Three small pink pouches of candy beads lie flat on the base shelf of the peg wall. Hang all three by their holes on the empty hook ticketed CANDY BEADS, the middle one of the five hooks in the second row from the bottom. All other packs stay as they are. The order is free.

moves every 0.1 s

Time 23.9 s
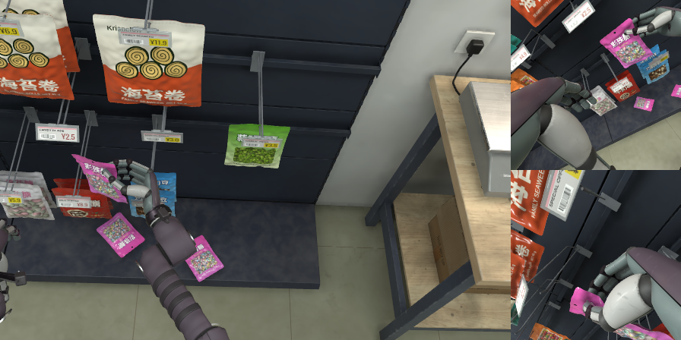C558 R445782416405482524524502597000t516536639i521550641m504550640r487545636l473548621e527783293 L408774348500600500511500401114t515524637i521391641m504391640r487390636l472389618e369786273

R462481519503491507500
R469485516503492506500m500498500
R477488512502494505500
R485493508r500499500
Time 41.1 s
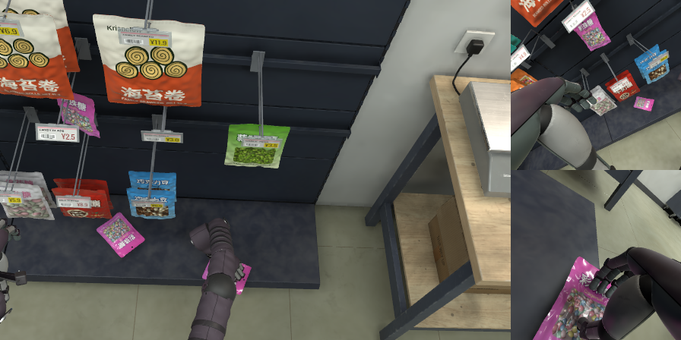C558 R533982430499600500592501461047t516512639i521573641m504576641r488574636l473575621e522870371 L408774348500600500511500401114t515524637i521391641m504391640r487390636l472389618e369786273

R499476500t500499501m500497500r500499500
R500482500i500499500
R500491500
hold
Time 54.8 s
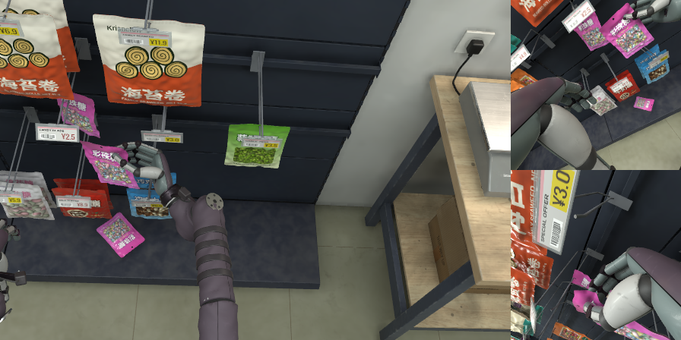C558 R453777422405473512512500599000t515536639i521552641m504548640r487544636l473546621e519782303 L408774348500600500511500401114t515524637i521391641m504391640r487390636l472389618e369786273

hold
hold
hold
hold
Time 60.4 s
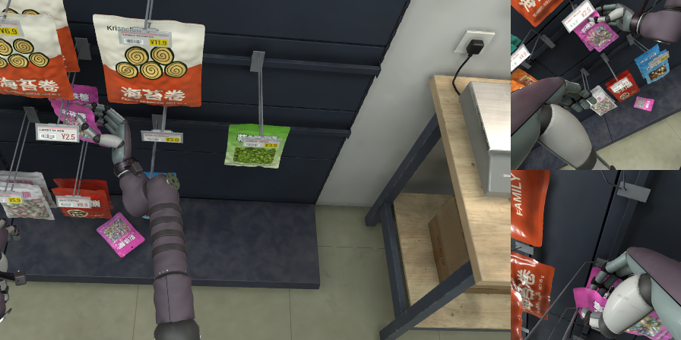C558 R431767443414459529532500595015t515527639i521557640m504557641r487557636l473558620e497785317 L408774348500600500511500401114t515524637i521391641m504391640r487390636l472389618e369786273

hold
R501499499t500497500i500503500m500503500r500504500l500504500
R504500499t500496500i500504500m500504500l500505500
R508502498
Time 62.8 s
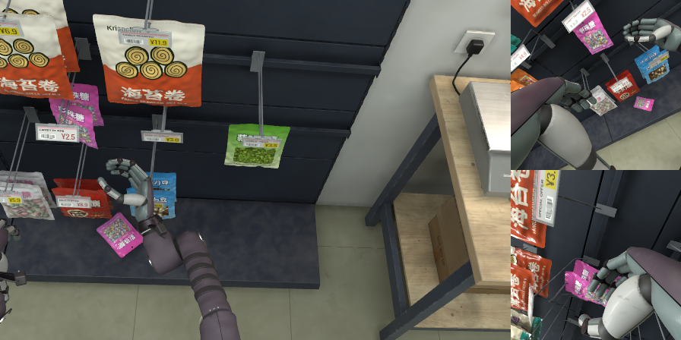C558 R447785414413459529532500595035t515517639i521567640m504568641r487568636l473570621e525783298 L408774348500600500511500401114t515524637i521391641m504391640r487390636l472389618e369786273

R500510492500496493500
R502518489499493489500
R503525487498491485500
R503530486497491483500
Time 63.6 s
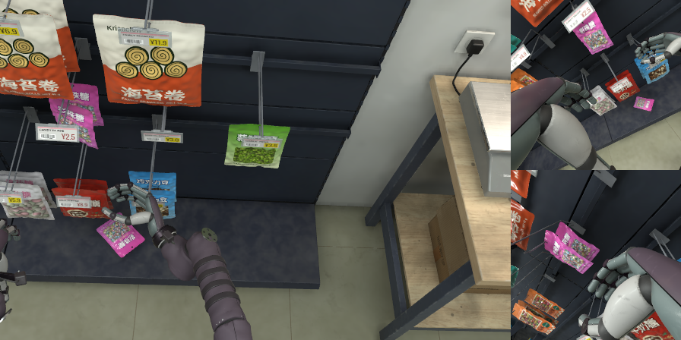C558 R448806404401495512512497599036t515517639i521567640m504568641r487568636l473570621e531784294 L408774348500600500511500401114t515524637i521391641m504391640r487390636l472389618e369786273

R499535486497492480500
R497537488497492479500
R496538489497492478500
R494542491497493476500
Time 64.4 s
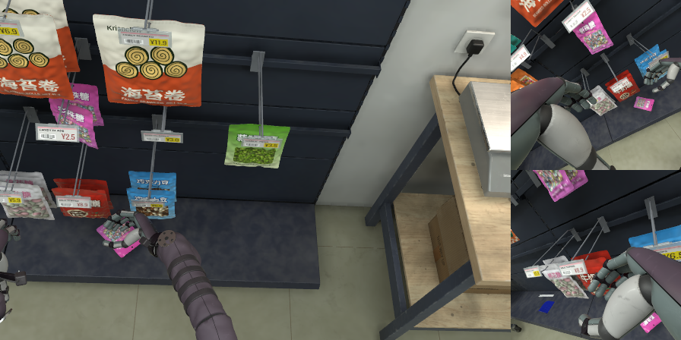C558 R443841397414550494495504600036t515517639i521567640m504568641r487568636l473570621e526783296 L408774348500600500511500401114t515524637i521391641m504391640r487390636l472389618e369786273

R481561503501498472500
R481564504503499473500
R481566505505500474500
R482568506507501475500
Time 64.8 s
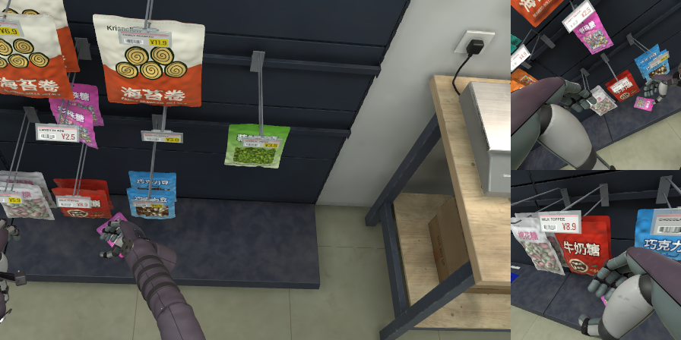C558 R437866399435576495494502600036t515517639i521567640m504568641r487568636l473570621e508780302 L408774348500600500511500401114t515524637i521391641m504391640r487390636l472389618e369786273

R483569506508501476500
R484569508509500477500
R486569510510499479500
R488570513510498481500
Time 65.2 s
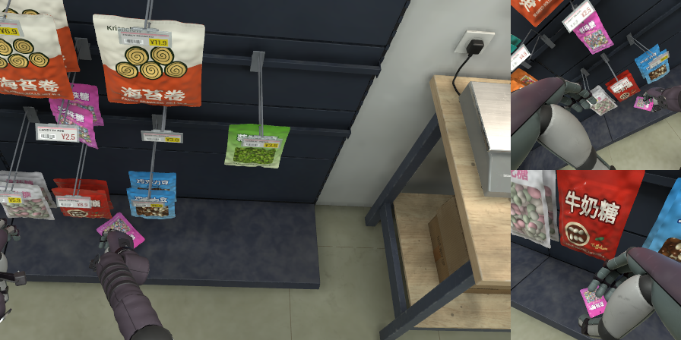C558 R433892403459591504493492599036t515517639i521567640m504568641r487568636l473570621e485784310 L408774348500600500511500401114t515524637i521391641m504391640r487390636l472389618e369786273

R489570516509496484500
R490569521509494486500
R491567526508492488500
R493565531508489491500
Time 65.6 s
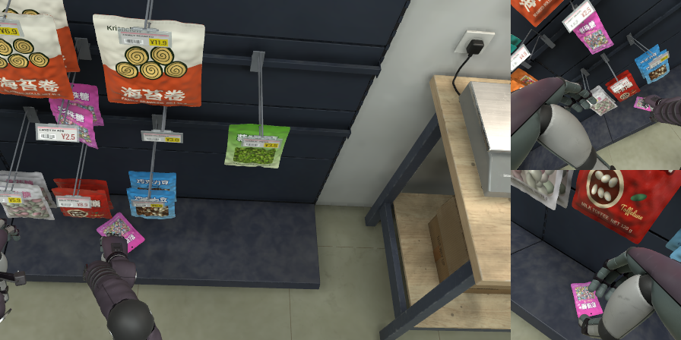C558 R430917411475596511482485597036t515517639i521567640m504568641r487568636l473570621e471795327 L408774348500600500511500401114t515524637i521391641m504391640r487390636l472389618e369786273

R494562536507487493500
R495559542507486495500
R496556545506485497500
R497554549506484498500
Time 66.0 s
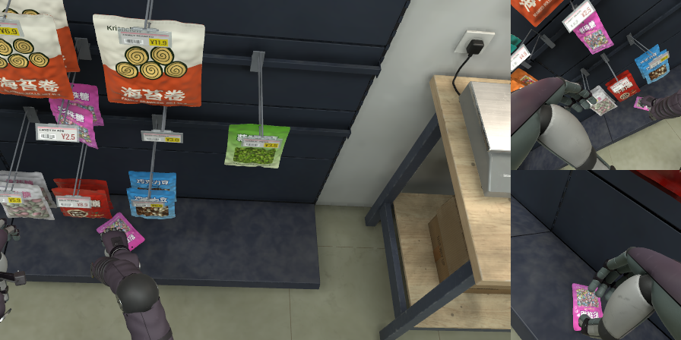C558 R428939426480597513463480591036t515517639i521567640m504568641r487568636l473570621e471813348 L408774348500600500511500401114t515524637i521391641m504391640r487390636l472389618e369786273

R499552551505482498500
R499550552505482497500
R500548553504482496500
R500545552504483495500
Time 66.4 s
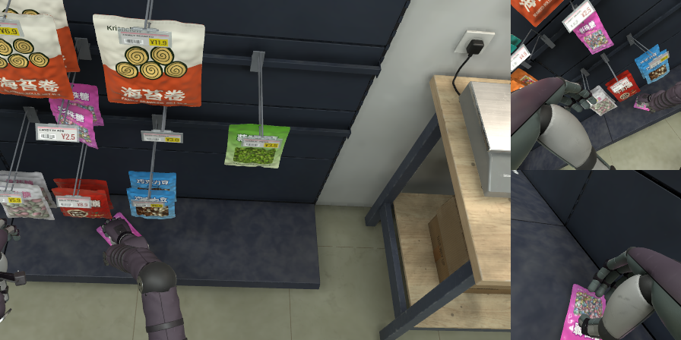C558 R426958445482597513443479579036t515517639i521567640m504568641r487568636l473570621e480836365 L408774348500600500511500401114t515524637i521391641m504391640r487390636l472389618e369786273

R502542551504484494500
R502537546504486492500
R502531541504488491500
R503524532504492492500
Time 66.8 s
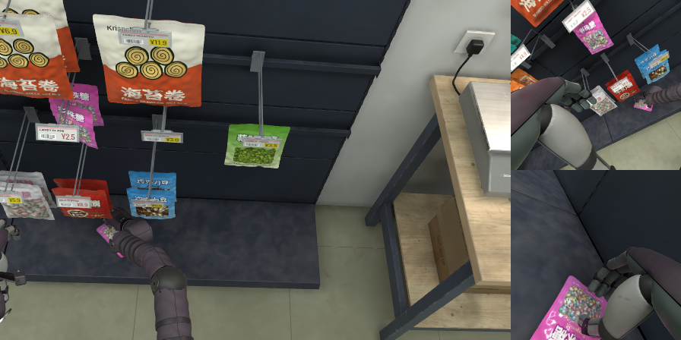C558 R426972460490598514427483567036t515517639i521567640m504568641r487568636l473570621e486863372 L408774348500600500511500401114t515524637i521391641m504391640r487390636l472389618e369786273

R506517524504495493500
R506509514
hold
hold
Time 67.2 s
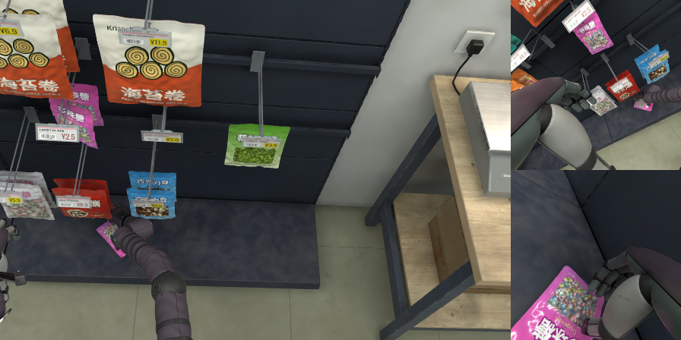C558 R428976465494598516425485564036t515517639i521567640m504568641r487568636l473570621e486874372 L408774348500600500511500401114t515524637i521391641m504391640r487390636l472389618e369786273

hold
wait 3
R499498500
hold
hold
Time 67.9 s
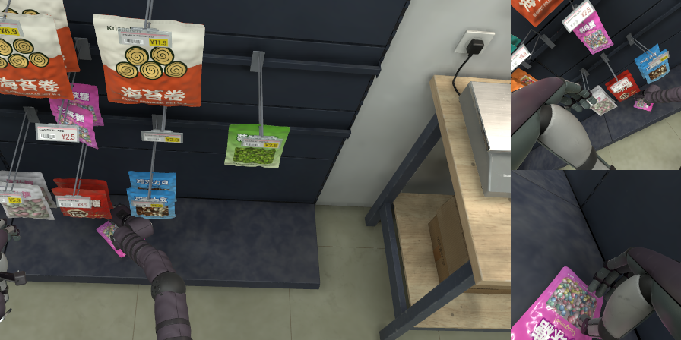C558 R428975465494598517425485564036t515517639i521567640m504568641r487568636l473570621e486874372 L408774348500600500511500401114t515524637i521391641m504391640r487390636l472389618e369786273

hold
R498510498499504501500
R497521497499506501500
R497523496499506501500
R499517499
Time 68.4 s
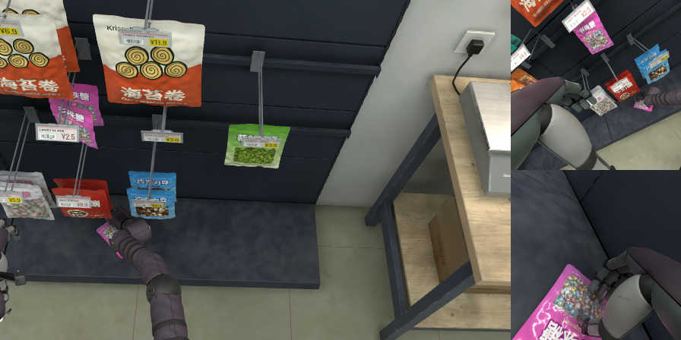C558 R427980464494599516428485568036t515517639i521567640m504568641r487568636l473570621e482878371 L408774348500600500511500401114t515524637i521391641m504391640r487390636l472389618e369786273

R499511500
R499511498
R496508492500498500500
R491506485500496499500t501499501
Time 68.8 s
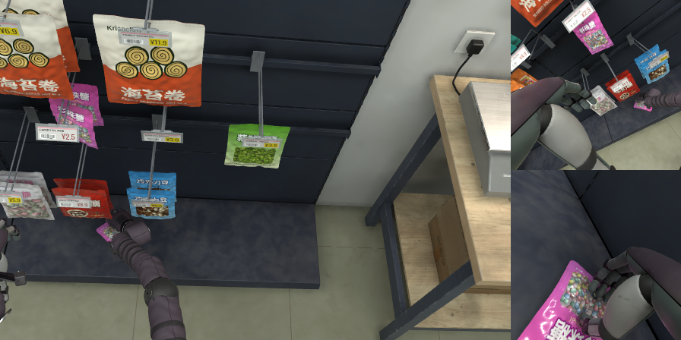C558 R426984464494598516429484569034t514518639i521567640m504567640r487568636l473570621e481881370 L408774348500600500511500401114t515524637i521391641m504391640r487390636l472389618e369786273

R484505476499493499500t502498501
R477504467497491498500t504497501
R475504462495490497500t505496501i501501501
R473503461494490497500
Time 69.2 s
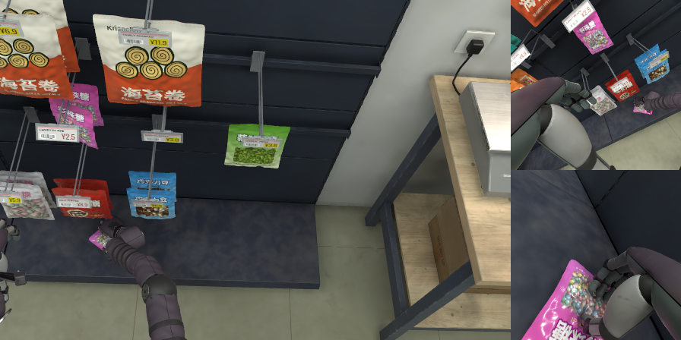C558 R421984457494599514423486563033t512519639i521567640m504567640r487569636l473570621e479875370 L408774348500600500511500401114t515524637i521391641m504391640r487390636l472389618e369786273

R474503461494490497500t505496501
R473503461494490497500t505496501
R474503461493490497500
R474502461493490497500i500501500
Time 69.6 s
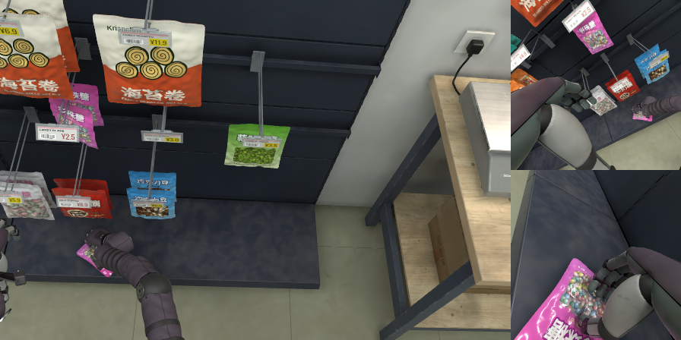C558 R411984442498600507415494553035t515517640i521567641m504567640r487568636l473570621e476871370 L408774348500600500511500401114t515524637i521391641m504391640r487390636l472389618e369786273

R474502461494489498500t503497500m501502500r500500501
R474502462495489498500
R479502468497491499500
R483502474498493499500i500502501m500502501
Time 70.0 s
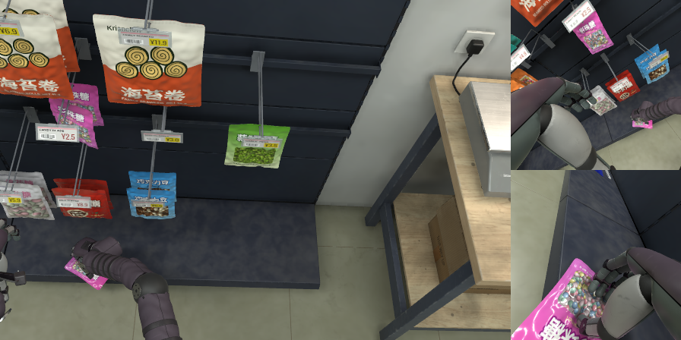C558 R403984431500600501410499543036t517515640i521566640m505567640r487568636l473570621e473868369 L408774348500600500511500401114t515524637i521391641m504391640r487390636l472389618e369786273

R491501483t500498500
R496501491m499502502
Rt499499500
Ri501502500m499502501r500499499
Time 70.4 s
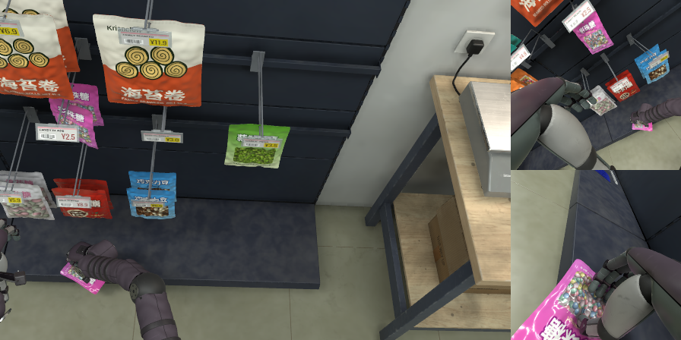C558 R400984426500600501408500539036t517515640i521567641m504567640r487568636l473570621e472867368 L408774348500600500511500401114t515524637i521391641m504391640r487390636l472389618e369786273

Rt499499500m500503501
Ri501503501
Rt499500500
Rr500501500
Rt499497501i500506501m500506501r500503500l500503500
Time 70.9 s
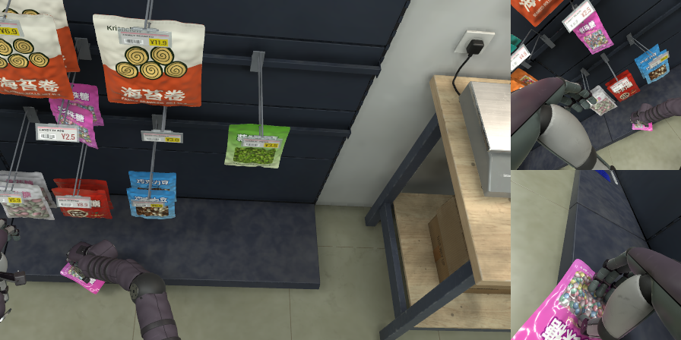C558 R400984426500600501408500539036t516516639i521567641m504567640r487568636l473570621e472867368 L408774348500600500511500401114t515524637i521391641m504391640r487390636l472389618e369786273

R500500498t499496501
R500498498t499493500i500509500m500508501r500504500l500504500
R500493498t499493500i500509500m500507501l500503500
R500486499t499493500i500505500
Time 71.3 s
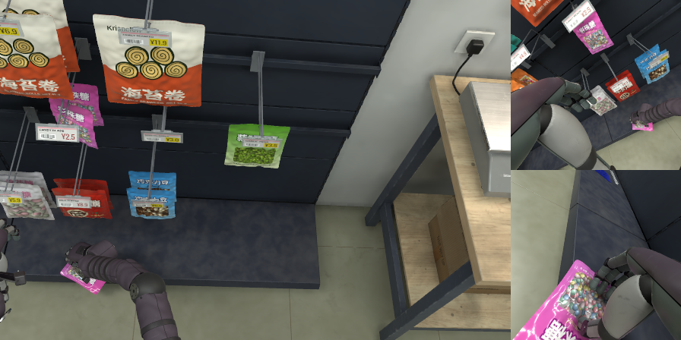C558 R400984425500600500408500539047t515513640i521575641m504575641r487572636l473575621e472867368 L408774348500600500511500401114t515524637i521391641m504391640r487390636l472389618e369786273

R500478500m500503500
R500476500t501503499m500499499r500497500l500497500
R500484499t501510499i500496499m500496499
Rt501502500i500499500m500499500r500498500l500498500
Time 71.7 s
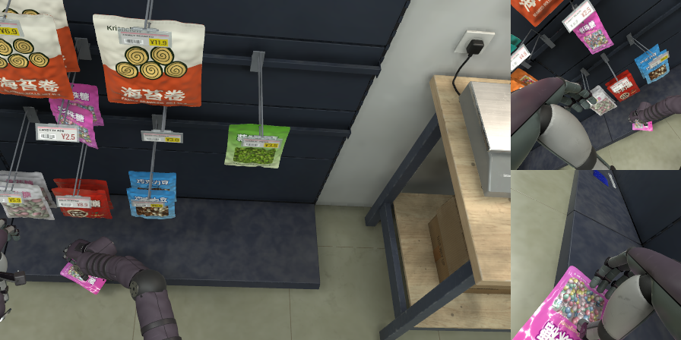C558 R400977425500600500408500539047t515513639i521575641m504575641r487570636l473573621e473860368 L408774348500600500511500401114t515524637i521391641m504391640r487390636l472389618e369786273

Rt500503500i500498500m500499500r500503500l500503500
Rt500497500i500498500m500498500l500503500
Ri500498500
R501497498500496499500t500501500m500499500r500497500l500497500
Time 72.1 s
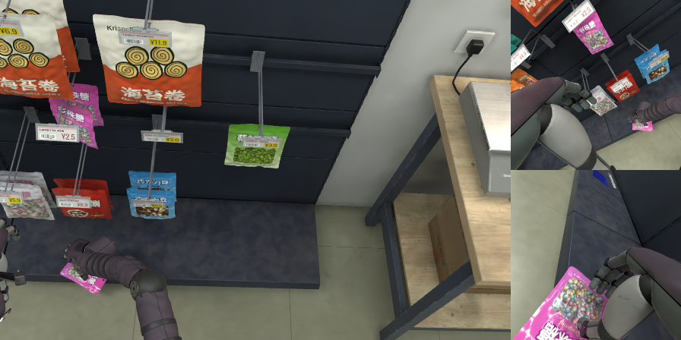C558 R400977425500600500408500539045t515512639i521572641m504573641r487573636l473576621e473860368 L408774348500600500511500401114t515524637i521391641m504391640r487390636l472389618e369786273

R502493493502486495500t500506500i500498500m500499500l500497500
R502489488504477491500t500501500i500499500
R502490485506472489500t500503500i500497500m500497500
R503493485506471488500t500499500i500499500m500499500
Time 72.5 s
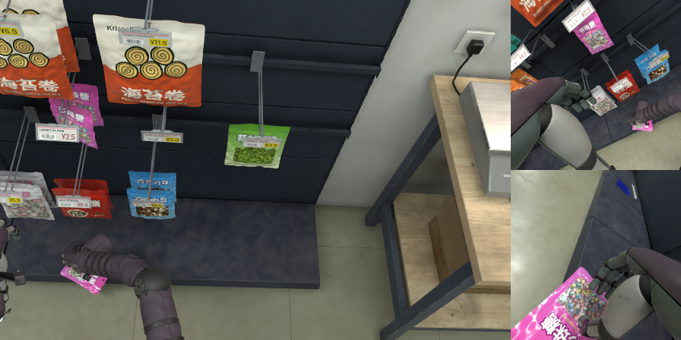C558 R401974422509599505402508517040t515516639i521571641m504571641r487570636l473573621e475859369 L408774348500600500511500401114t515524637i521391641m504391640r487390636l472389618e369786273

R503495484506471488500t500499500i500499500m500498500
R503496483506470488500
R503497483506470488500
R503498483505470488500
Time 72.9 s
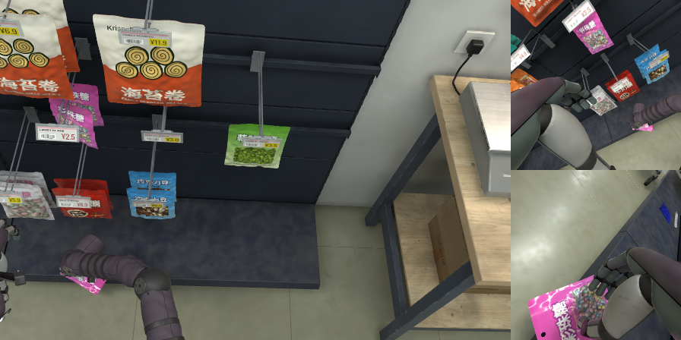C558 R402973417519596519404523481040t515515639i521570641m504570641r487570636l473573621e475859369 L408774348500600500511500401114t515524637i521391641m504391640r487390636l472389618e369786273

R504499481505471487500
R505500480505470488500
R506501479505470489500
R506502480504470489500
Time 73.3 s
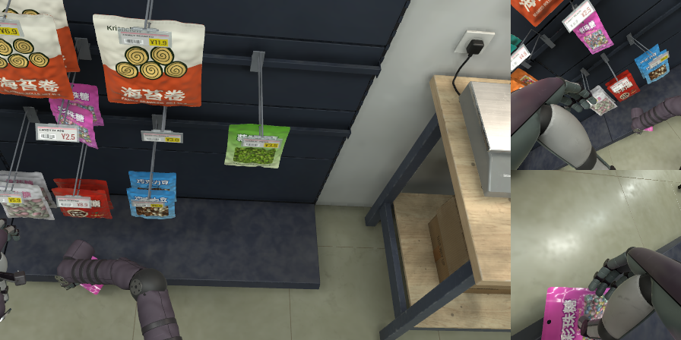C558 R404973411524591533422538450040t515515639i521570641m504569641r487570636l473573621e473858368 L408774348500600500511500401114t515524637i521391641m504391640r487390636l472389618e369786273

R506504479503470489500
R507506479503470489500
R507509479504470489500
R506512480507471488500
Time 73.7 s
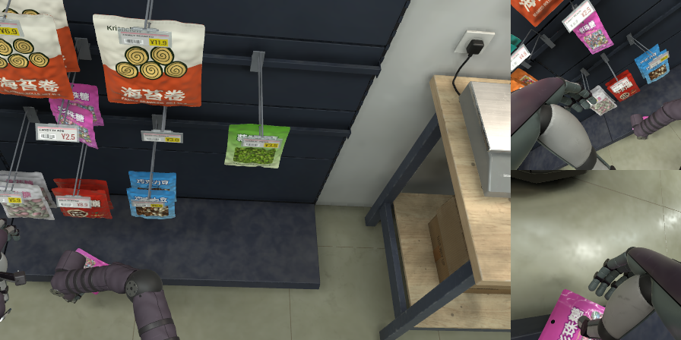C558 R407975404521586546452550428040t515515639i521570641m504569641r487570636l473573621e469857367 L408774348500600500511500401114t515524637i521391641m504391640r487390636l472389618e369786273

R505517483512476487500e475497489
R503522487516482488500e465499484
R501527491519490490500e456503478
R500527494519496493500e455506475
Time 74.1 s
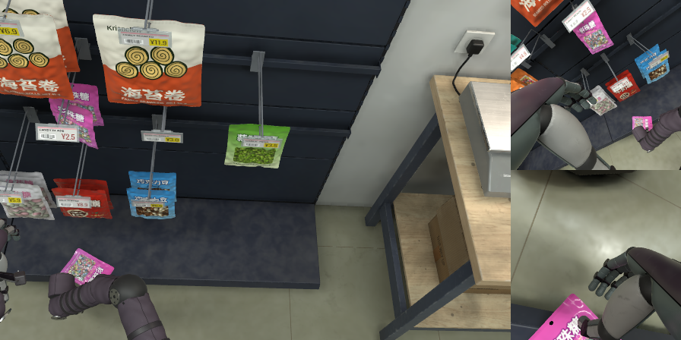C558 R408982400519573565479568429040t515515639i521570641m504569641r487570636l473573621e458856362 L408774348500600500511500401114t515524637i521391641m504391640r487390636l472389618e369786273

R500522497517500495500
R500515498512501498500
R500507499
hold
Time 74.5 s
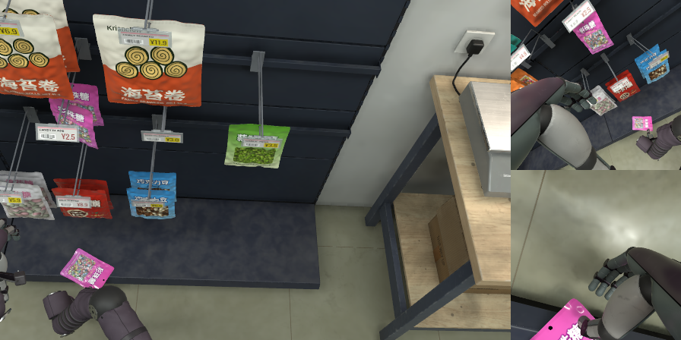C558 R408988400522561576483579442040t515515639i521570641m504569641r487570636l473573621e448858355 L408774348500600500511500401114t515524637i521391641m504391640r487390636l472389618e369786273

R500500500
hold
hold
R502500509505501498500t500502500i500499500m500499500r500498500l500498500
R505501519510501496500t500506499i500497499m500498499r500496500l500495500
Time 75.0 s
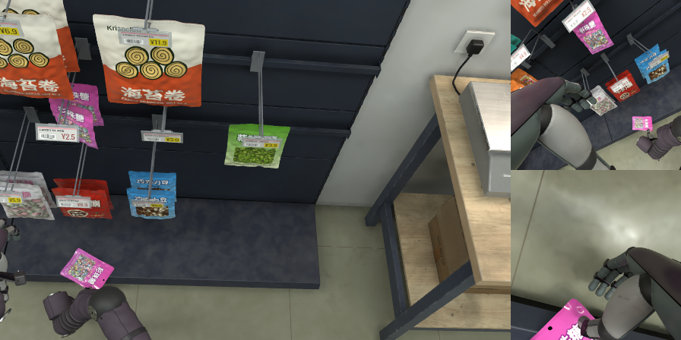C558 R408988401523560577483580443039t515515639i521570641m504569641r487569636l473572621e447859354 L408774348500600500511500401114t515524637i521391641m504391640r487390636l472389618e369786273

R506500525512500496500t500501500i500499500m500499500l500496500
R507499526512500497500t500504500i500497500m500498500r500496500l500495500
R506499522509500498500i500496501m500496501r500496500
R505500517t500504500i500496500m500495500r500496500l500495500
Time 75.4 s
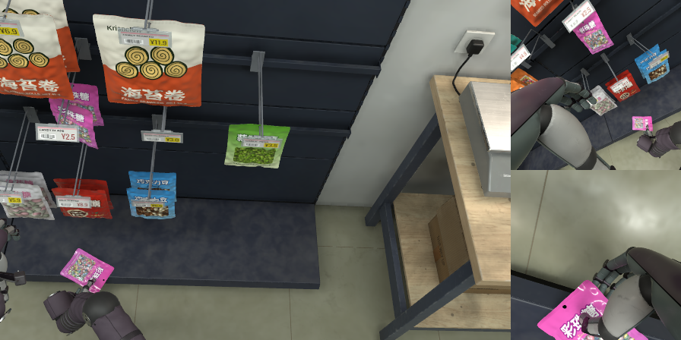C558 R410988410526547584486588455031t515520639i521566641m504566641r487564636l473566621e443863352 L408774348500600500511500401114t515524637i521391641m504391640r487390636l472389618e369786273

R503499510502500499500t500503500i500495500m500495500r500496500l500496500
Rt500503501i500495500m500495500
Rt500499500i501500500m500499500
Rt500504499i500498499m500498499
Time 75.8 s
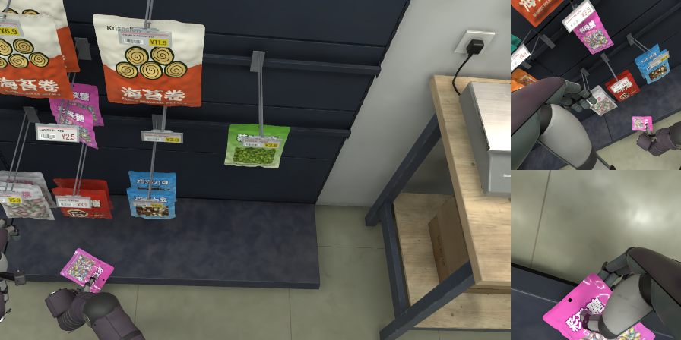C558 R411988413526546585487589456023t515523640i521561641m504560641r487560636l473562621e443864352 L408774348500600500511500401114t515524637i521391641m504391640r487390636l472389618e369786273

Rt500505500i500495500m500495500r500496500l500495500
Rt500504500i500496500
Rt500503500i500496500m500495500r500495500l500495500
Rt500504500i500495500m500495500r500495500l500495500
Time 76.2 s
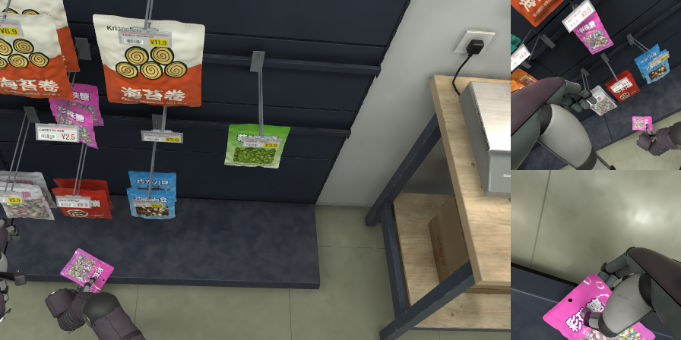C558 R411988413526545585487589456013t515527639i521556640m504555641r487556636l473557621e443864352 L408774348500600500511500401114t515524637i521391641m504391640r487390636l472389618e369786273

Rm500495500r500495500l500495500
Rt500503500i500495500m500495500r500495500l500495500
Rt500504500i500495500m500495500r500495500l500495500
Ri500495500m500495500r500495500l500495500
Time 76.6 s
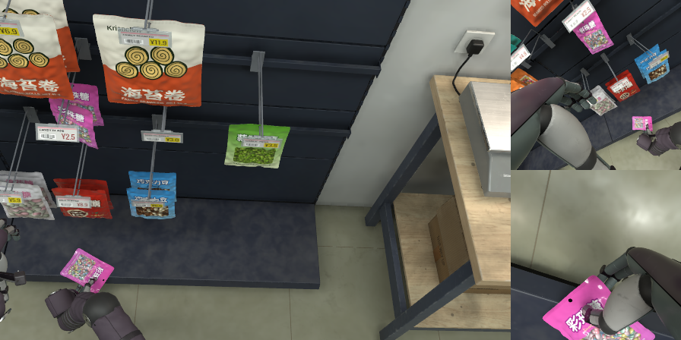C558 R411988413526546585487589456002t515532639i521550641m504548641r487549636l473550621e443864352 L408774348500600500511500401114t515524637i521391641m504391640r487390636l472389618e369786273

R500498500t500504500i500495500m500495500r500495500l500494500
Rt500505500i500495500m500495500r500495500
Ri500494500
Rt500504499i499497499m500498499
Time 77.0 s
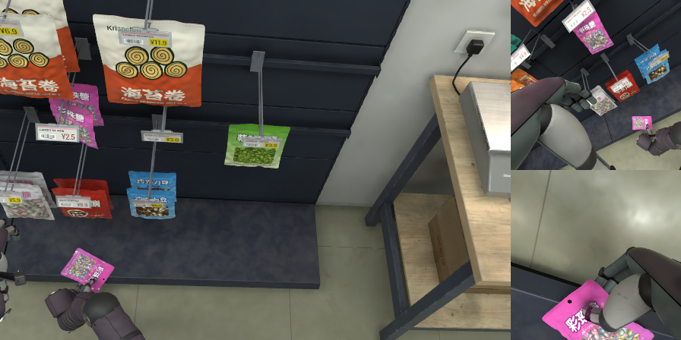C558 R411988413526546585487589456000t514532641i522546642m504544642r487543636l473545621e443863352 L408774348500600500511500401114t515524637i521391641m504391640r487390636l472389618e369786273

Rt501510497i499494497m500496498
Rt502513496i499493496
hold
Rm501494497
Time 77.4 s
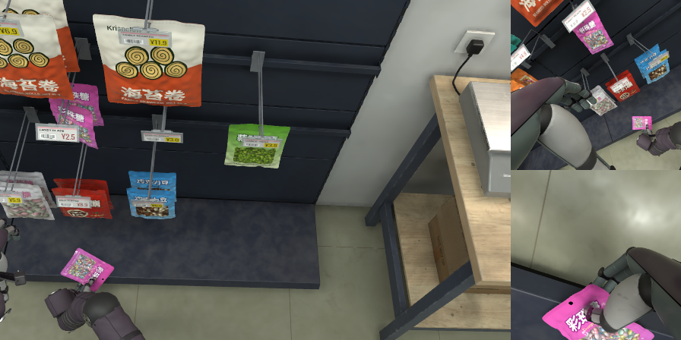C558 R411988413526545585487589456000t513533640i522545641m504545642r487543636l473545621e443863352 L408774348500600500511500401114t515524637i521391641m504391640r487390636l472389618e369786273

hold
Ri498494498
hold
hold
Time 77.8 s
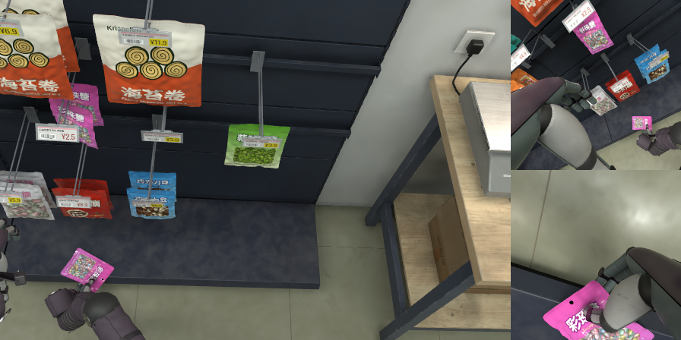C558 R411988413526546585487589456000t513531641i521545641m504544642r487543636l473545621e443863352 L408774348500600500511500401114t515524637i521391641m504391640r487390636l472389618e369786273

hold
R501492499504500501500
R501483498507499501500m500496498
R500468496512499501500
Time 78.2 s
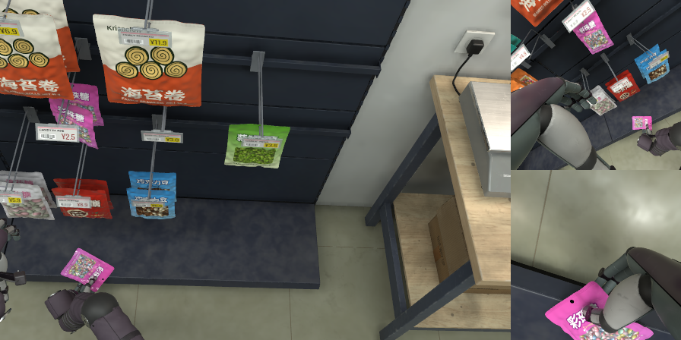C558 R411985413526542587487591460000t514531641i521545642m504544641r487543636l473545621e442861351 L408774348500600500511500401114t515524637i521391641m504391640r487390636l472389618e369786273

R500457494514502501500e492466487
R503452488507509503500e501459492
R507453483496516506500
R509453479488520508500
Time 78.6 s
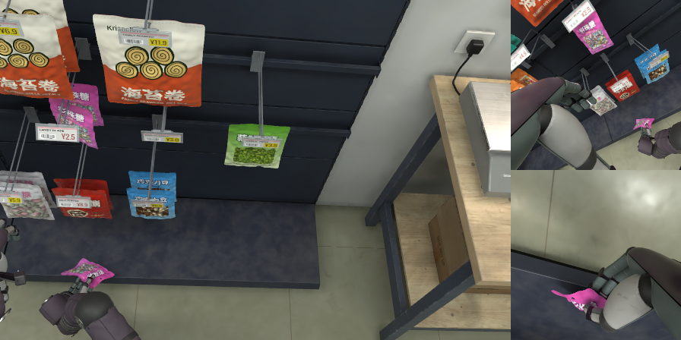C558 R413969409532536588480593469000t514535640i522548643m504544642r487543636l473545621e442847348 L408774348500600499511499401114t515524637i521391641m504391640r487390636l472389618e369786273

R510453477485521509500
R511452477485521509500
R512452477484521509500
R512451478484521510500
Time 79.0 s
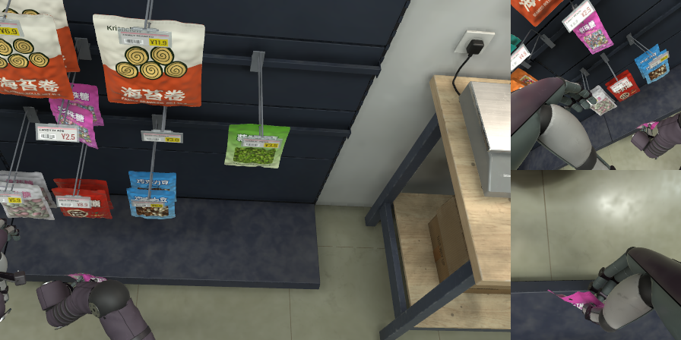C558 R417956401545553572464585461000t516534640i522548643m504543641r487543636l473545621e454830351 L408774348500600500511499401114t515524637i521391641m504391640r487390636l472389618e369786273

R513451479483521510500
R513451479483521510500
R513451480483520510500
R513451480483520511500
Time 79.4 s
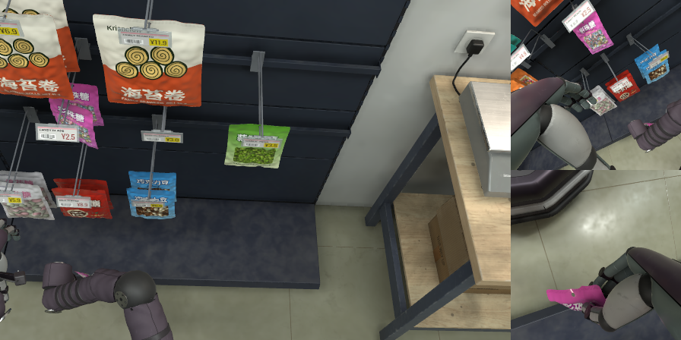C558 R422937391553573544441568457000t517535640i522549643m504543641r487543636l473545621e471819353 L408774348500600500511499401114t515524637i521391641m504391640r487390636l472389618e369786273

R513450481483520512500
R513450483483520512500
R513450484483520512500
R512451485483519513500
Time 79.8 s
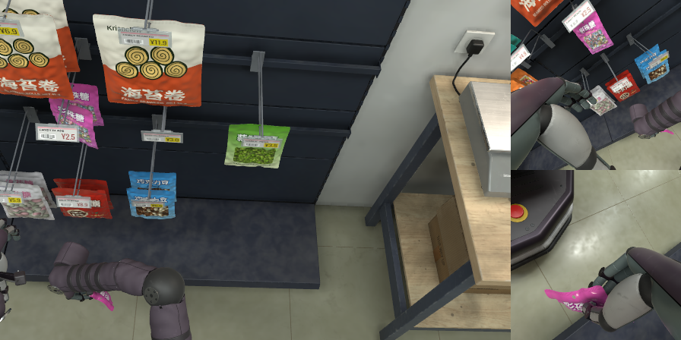C558 R427920383548586515422550461000t517534640i522548643m504542641r487543636l473545621e488811352 L408774348500600500511499401114t515524637i521391641m504391640r487390636l472389618e369786273

R512450487484519514500
R511450488484520514500
R511450490485520514500
R511450492485520514500
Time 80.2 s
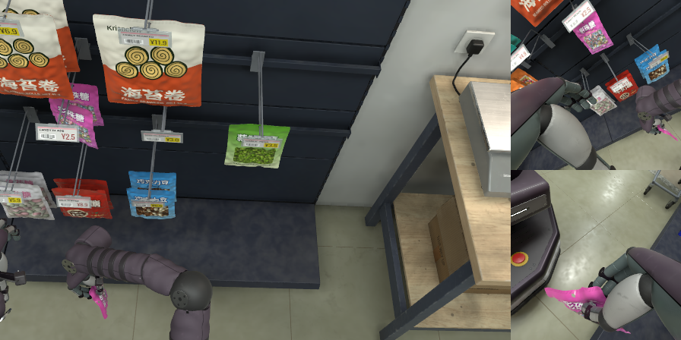C558 R430903377533594488408529474000t517533640i522548643m504542641r487543636l473545621e504805348 L408774348500600500511499401114t515524637i521391641m504391640r487390636l472389618e369786273

R511449495486520514500
R510449497486521514500
R509449499486521513500
R509450500486521513500e531493482
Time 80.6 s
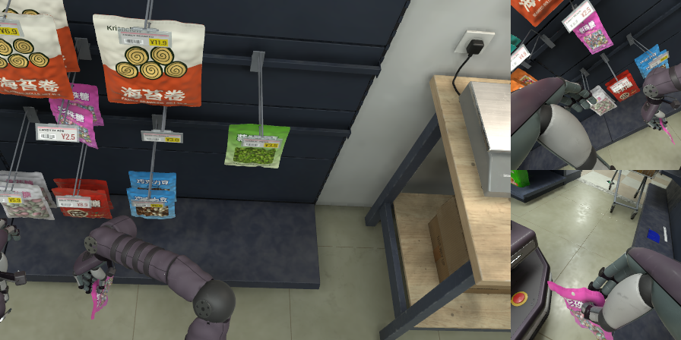C558 R433886374511594467401511496000t517533640i522548643m504543641r487543636l473545621e517801341 L408774348500600500511499401114t515524637i521391641m504391640r487390636l472389618e369786273

R509450502486521513500
R510451505486521513500
R510451506486521512500
R510452507486521512500
